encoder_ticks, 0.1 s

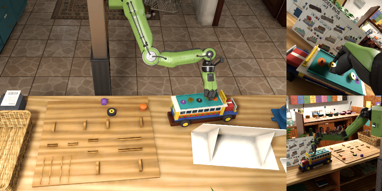R joints 17 39 84 -96 79, 471 -526 169, 0 -1 -100, 2 -100 1, 9, tips 16 30 125, 15 65 125, 6 44 70, -10 42 62. Torso joints 880. Base. Camera 1 -1477 1172, 9 69 -72, 100 -8 4
2237,2488,3003,952,2943,9,16,30,125,15,65,125,6,44,70,-10,42,62,880,0,0,2048

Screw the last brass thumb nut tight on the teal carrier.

2238,2488,3003,952,2943,16,15,26,124,16,70,125,6,44,70,-10,42,62,880,0,0,2048
